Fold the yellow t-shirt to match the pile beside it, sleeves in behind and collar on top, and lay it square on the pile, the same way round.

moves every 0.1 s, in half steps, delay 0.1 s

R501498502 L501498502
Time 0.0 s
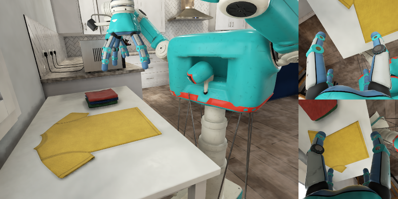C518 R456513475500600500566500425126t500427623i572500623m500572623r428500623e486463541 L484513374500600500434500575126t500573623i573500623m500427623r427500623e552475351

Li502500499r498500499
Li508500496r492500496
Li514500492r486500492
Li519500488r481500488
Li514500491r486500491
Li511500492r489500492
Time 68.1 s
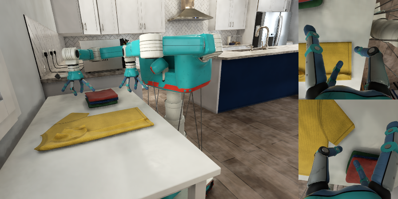C518 R394563484500600500516500599042t500472623i596500608m500528623r404500608e403513557 L473563494500600500543500590043t500528623i590500614m500472623r406500611e503502428

B504567502
hold
R501498497 B511567506
B524567504
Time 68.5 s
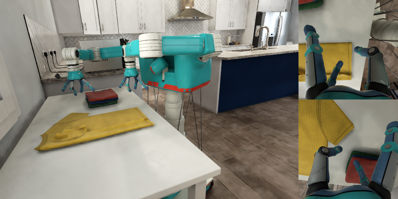C518 R394563486500600500517500599042t500472623i596500608m500528623r404500608e403513558 L473563494500600500544500590043t500528623i590500614m500472623r406500611e502502428

B536567486
B536565479
R498498505 B526565478
hold
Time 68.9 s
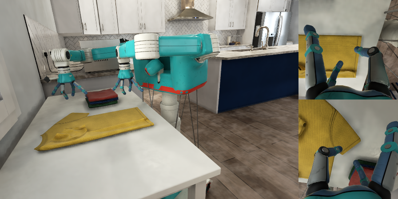C518 R386564471501600500513499599042t500472623i596500608m500528623r404500608e393513543 L464563483500600500540499592043t500528623i590500614m500472623r406500611e498502418

hold
hold
R502498495
R502498487
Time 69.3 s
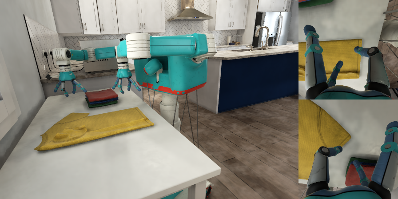C518 R384563482500600500520500598042t500472623i596500608m500528623r404500608e396513552 L463562488500600500547500588043t500528623i590500614m500472623r406500611e491502419

hold
L501498506
R503496505
hold
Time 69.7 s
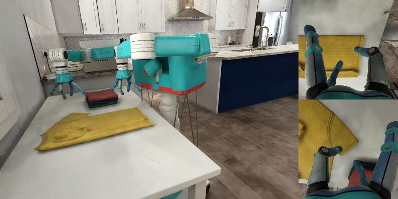C518 R385563472500600500515500599042t500472623i596500608m500528623r404500608e393513545 L463563483500600500542500591043t500528623i590500614m500472623r406500611e494502417

hold
R503506498 L505508502 B501500502
R507518496 L510518501
R512524498500500500500 L514524504
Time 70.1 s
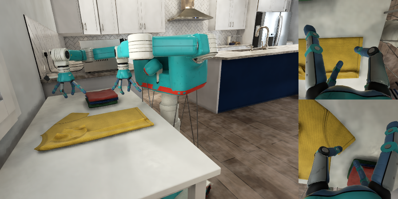C518 R385563477500600500518500598042t500472623i596500608m500528623r404500608e394514549 L464563485500600500545500590043t500528623i590500614m500472623r406500611e492503418

R507526512501504502500 L515526510500504500500
R506534510500504500500 L512532509
R511536503 L516536507500502500500
R514536497 L517536506
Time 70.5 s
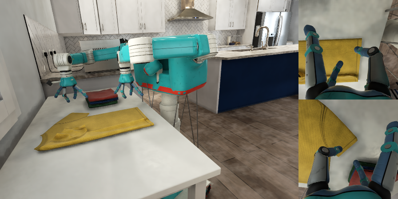C518 R387570477500600500519500598042t500472623i596500608m500528623r404500608e395517549 L466570486500600500546500589043t500528623i590500614m500472623r406500611e492506419

R512534493 L518534504
R510532494 L515534503
R511530496 L515532503
R511526499 L514526504
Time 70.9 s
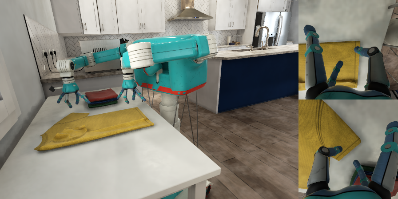C518 R389578476500600500520500598042t500472623i596500608m500528623r404500608e395521549 L470578487500600500546500589043t500528623i590500614m500472623r406500611e492511419

R508520498 L511520503
R505510497 L506510503
hold
hold
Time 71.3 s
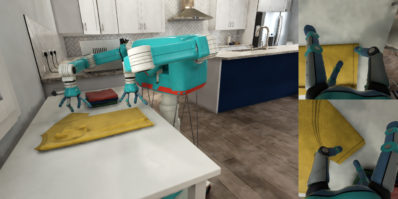C518 R390583476500600500520500598042t500472623i596500608m500528623r404500608e396524548 L471583487500600500546500589043t500528623i590500614m500472623r406500611e492514419

hold
hold
R501498502
R501502497 L502502499498500501500
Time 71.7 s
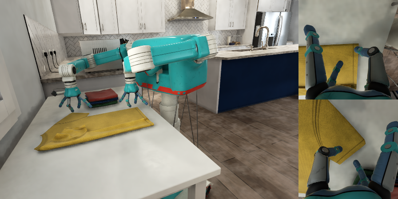C518 R390583476500600500520500598042t500472623i596500608m500528623r404500608e396524548 L472583487500600500546500589043t500528623i590500614m500472623r406500611e492514419

R501508493 L502508499
R500512488 L502512499
R500512488 L501512497
R500512491498500501500 L503512496
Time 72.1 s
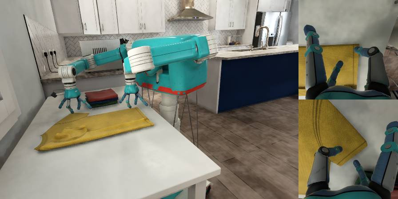C518 R390585474500600500520500598042t500472623i596500608m500528623r404500608e396525546 L472585487500600500546500589043t500528623i590500614m500472623r406500611e492514419

R500510491 L503510498
R500508496 L502506499
R502504499 L501504502
R501504502 L501504502
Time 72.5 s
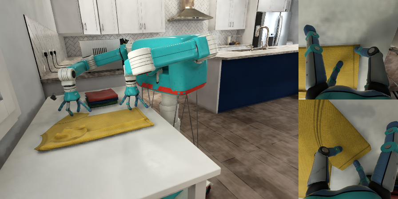C518 R390588472500600500520500598042t500472623i596500608m500528623r404500608e397526544 L472588486500600500546500589043t500528623i590500614m500472623r406500611e492516419

R501502502 L501504502
R503504501 L500502500
R502504499 L500502500t500499500i506500495m500502500
R500504500 L501504502t500493498i505500496m500510497r499500499
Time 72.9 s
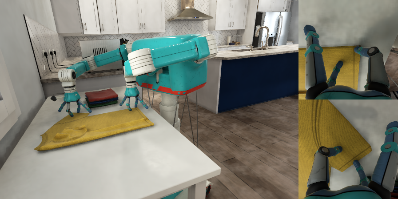C518 R390589472500600500520500598042t500472623i596500608m500528623r404500608e397527544 L472589487500600500546500589043t500528623i590500614m500472623r406500611e492517419

R501504502 L503504501t500487495i501500499m500518493r502500501
R501504502 L503504501t500487495i496500503m500518492r504500503
R501504502 Lt500494498i494500505m500509497r505500504
L500500500t500500502i495500504m500499502r503500502
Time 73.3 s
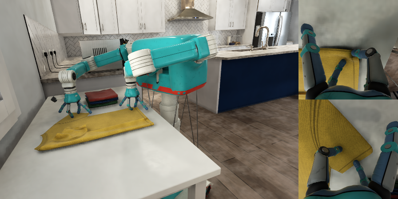C518 R390591472500600500520500598042t500472623i596500608m500528623r404500608e397528544 L472590487500600500546500589018t500517619i592500612m500486617r411500614e492517419

R501504502 L500502500t500503503i494500504m500495504
L500504500t500503503i498500501m500494504
Li501500499m500496503
Li501500499
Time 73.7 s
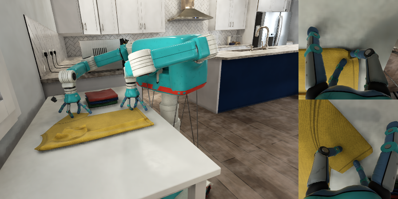C518 R390591472500600500520500598042t500472623i596500608m500528623r404500608e397528544 L472590487500600500546500589016t500516619i585500617m500486619r414500617e492517419

Lt500504503i501500499m500496503r499500499
Li502500498r498500498
Rm500501500 Li504500497m500495503r496500497
Li504500497r496500497
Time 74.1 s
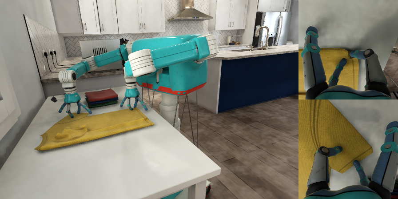C518 R390591472500600500520500598042t500472623i596500608m500528623r404500608e397528544 L472590487500600500546500589016t500515620i587500616m500486620r413500616e492517419

Rm500501501 Li504500497r496500497
R501504502 Lt500505503i503500498r497500498
R500504500t500505500m500496501 Lt500499500m500504499
R501506497 L498504497t500489494i498500501m500518490r502500501
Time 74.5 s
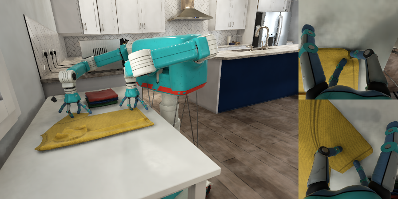C518 R390591472500600500520501598042t500472623i596500608m500528623r404500608e397528544 L472590487500600500546500589016t500515620i591500612m500486620r409500612e492517419

R500506496t500505500m500495500 L497504495t500479486i495500504m500530477r504500503
R499504494t500505500m500495500 L499502494t500478485i495500504m500529475r505500504
R499504494t500505500m500496500 L499498494i494500504m500524479r506500504
R500504496t500504500m500496500 L497500495i494500504
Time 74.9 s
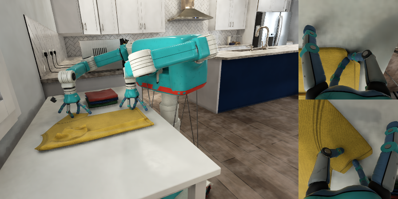C518 R390591471500600500520500598031t500478623i596500608m500523623r404500608e397528543 L472591486500600500546500589000t500508617i589500615m500496615r411500614e492518419

R500504496t500504500m500496500 L497502495t500481487i494500504m500526478r506500503
R500504496t500504501m500497501 L497502495t500480486i494500503m500526477r506500503
R500504496t500504501m500497501 Lt500479485m500527476r506500503
R500504496t500504501m500497501 L498504497t500478484i497500502m500528475r505500503
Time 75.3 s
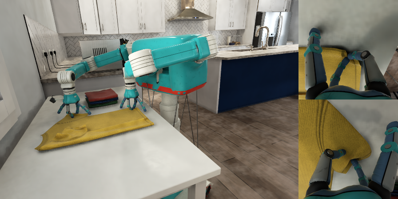C518 R390591470500600499520501598021t500484623i596500608m500519622r404500608e398528542 L471590485500600500546500589000t500508618i582500619m500496616r418500619e493517418

R498504497t500505500m500496500 Li496500502m500529475r505500502
R497504495t500505500m500496500 Lt500478483m500529474
R498506497t500505500m500495500 L501504497t500477482i499500500m500530473
Rt500505500 Li499500500m500530472
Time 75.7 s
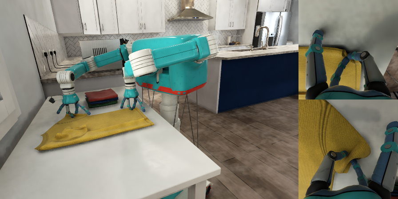C518 R389591468500600499519501598011t500490623i596500608m500514623r404500608e398528540 L471590485500600500546500589000t500507619i577500622m500496618r425500621e493517418

Rt500504500m500496500 L500504500i499500500
Rt500505500m500496500 Lt500477481m500530470
R499504503t500502500m500496500
Rm500499499
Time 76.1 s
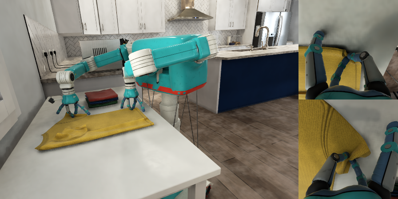C518 R389591468500600499519501598004t500494623i596500608m500511623r404500608e398528540 L471590485500600500546500589000t500507620i576500622m500495619r425500622e493517418

Rt500513492i499500501m500482490r502500502
Rt500524482i497500503m500468475r503500503 L500502500
Rt500531472i495500504m500460460r505500504
Ri495500504m500461461r505500504 Lt500481484m500527473
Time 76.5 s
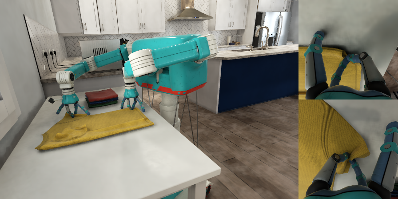C518 R389591468500600499519501598001t500496623i595500609m500510623r405500609e398528540 L471590484500600500546500589000t500503618i575500622m500498617r425500622e493517418

Rt500530473i495500504r505500504
Ri495500504r505500504 L502500499499500498500
Ri494500504r506500504 Lt500479483m500528473
Ri494500504r506500504 Lm500529472
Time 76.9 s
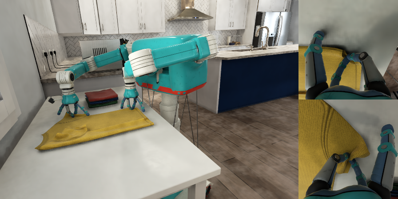C518 R389591468500600499519501598000t500497623i589500614m500509622r411500614e398528540 L471590484500600500546500589000t500504619i575500622m500498617r425500621e493517418

Ri494500504r506500504 L501502502t500478482
R501500502i494500503r506500503 L501500502500498500500t500478481
R501492502500496500500i494500503r506500503 L503498501500492500500
R502484499502492499500i495500503 L502494499500488500500
